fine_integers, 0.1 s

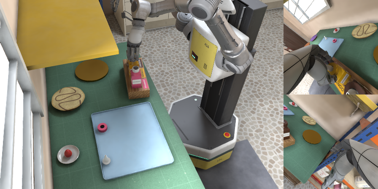R 407 -419 1064, 0 0 -100, 100 0 0, 104, tips 9 -10 133, 25 112 135, 7 113 135, -11 113 131. L 520 -55 995, -1 0 -100, -62 -78 0, 39, tips 14 -23 134, 24 -78 136, 6 -78 136, -11 -72 131. Base. Camera 960 938 1815, -31 -63 -71, -90 44 0
40661,-41887,106380,-22201,-22202,11,10370,876,-997,13307,2489,11225,13492,652,11268,13534,-1138,11308,13135,51974,-5459,99493,-29648,10376,160,3940,1401,-2277,13398,2444,-7842,13590,627,-7832,13554,-1115,-7235,13135,0,0,0

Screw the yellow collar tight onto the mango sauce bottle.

40643,-41868,106413,-22203,-22203,27,10370,876,-994,13308,2491,11222,13493,654,11266,13535,-1140,11305,13136,51925,-5462,99514,-26469,17019,51,2416,1392,-2550,13355,2423,-7613,13563,635,-7643,13500,-1118,-7288,13138,-14,18,2
